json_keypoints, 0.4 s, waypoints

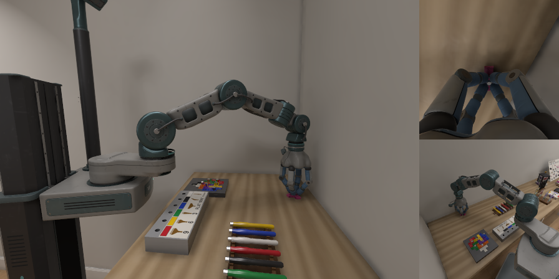R 727 10 27, 0 0 -100, 69 -73 0, 12, tips 0 -15 158, 14 0 158, 0 16 158, -16 0 157. Base. Camera 291 -712 340, 14 98 -13, 99 -14 -3
{"arm": {"points": [726.3, 9.9, 147.2, 715.7, 21.3, 27.2, 737.4, -1.6, 27.3], "thumb": [0.0, -14.7, 157.8], "index": [14.3, 0.0, 158.2], "middle": [0.0, 15.8, 157.6], "ring": [-15.8, 0.0, 157.2]}, "base": [0.0, 0.0, 0.000]}

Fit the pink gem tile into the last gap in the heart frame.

{"arm": {"points": [726.7, 9.3, 151.9, 719.6, 17.1, 32.0, 733.5, 2.6, 31.9], "thumb": [0.0, -8.2, 154.6], "index": [4.8, 0.0, 153.2], "middle": [0.0, 6.8, 153.4], "ring": [-7.7, 0.0, 153.4]}, "base": [0.1, 0.0, 0.000]}
